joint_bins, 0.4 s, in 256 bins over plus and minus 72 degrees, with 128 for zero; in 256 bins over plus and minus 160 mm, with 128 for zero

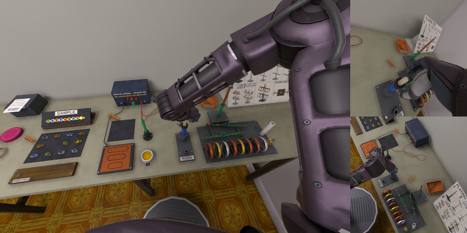R joints 123 1 -128 117 83 -74 153, 436 8 158, 5 6 -100, 76 -65 0, 45, tips 12 11 104, 20 69 105, 5 68 105, -8 33 54, -18 33 49. Torso joints 665. Base. Head 7 51. Camera 127 9 561, 63 8 -78, 13 -99 0

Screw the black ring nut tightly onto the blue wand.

141 143 135 138 118 132 138 143 128 128 128 128 128 128 128 128 128 129 129 129 128 128 128 128 128 128 128 128 128
